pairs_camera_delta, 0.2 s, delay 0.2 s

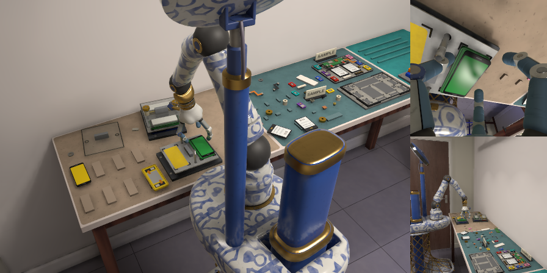R -29 -10 1530, 22 69 69, 86 -47 19, 82, tips 0 -49 147, 42 24 146, -42 25 147. Base. Camera 1046, -4 -76 -64

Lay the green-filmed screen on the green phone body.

position x=+26 y=+16 z=-20 rotation rx=-5.9 ry=-7.1 rz=+8.9 grip=-1 thumb thumb_x=+0 thumb_y=+1 thumb_z=+0 index index_x=+0 index_y=+0 index_z=+0 | base forward=+0 left=+0 turn_left=+0.0
